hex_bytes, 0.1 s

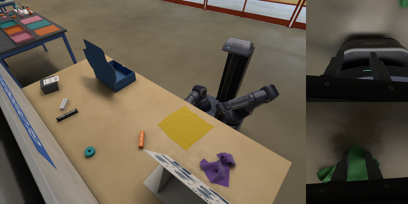R 23 1661 863, 0 100 0, -89 0 46, 30. L 428 1139 835, 0 100 0, -70 0 72, 47. Base. Camera 1675, -4 70 71, 100 6 0

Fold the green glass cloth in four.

7FF7FA811800800800BB4800800800800800800928800800800
